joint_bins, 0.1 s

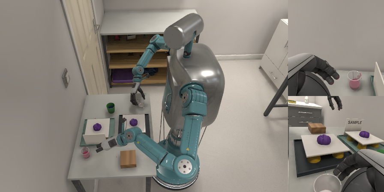R joints 40 65 -76 118 92 -28 -5, 295 -140 53, -36 40 -84, 71 71 4, 65, tips 15 7 125, 21 87 125, 4 87 126. L joints 25 64 -36 122 28 -56 96, 493 279 158, 30 -47 -83, -86 -50 -3, 65, tips 15 -7 125, 22 -86 126, 4 -86 126. Torso joints 377. Base. Camera 311 892 1118, -3 -71 -70, -100 5 -1

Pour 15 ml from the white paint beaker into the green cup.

132 134 132 134 134 123 128 174 128 128 128 128 128 128 128 128 128 128 128 128 128 128 128 128 174 128 128 128 128 128 128 128 128 128 128 128 128 128
